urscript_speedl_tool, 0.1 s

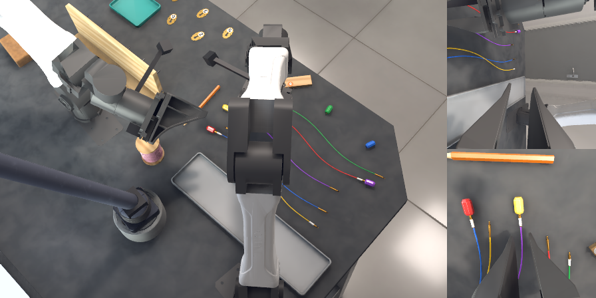R -59 1040 625, -15 99 6, 42 1 91, 19. L -130 914 545, 87 39 -31, 21 -85 -48, 26. Camera 1073, -8 89 45, 100 9 0

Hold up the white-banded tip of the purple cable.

speedl(in_tool([0.019, 0.010, 0.041, 0.02, 0.07, -0.02]), a=5) # right
rq_move(191) # right
speedl(in_tool([0.000, 0.000, 0.000, 0.00, 0.00, 0.00]), a=5) # left
rq_move(166) # left
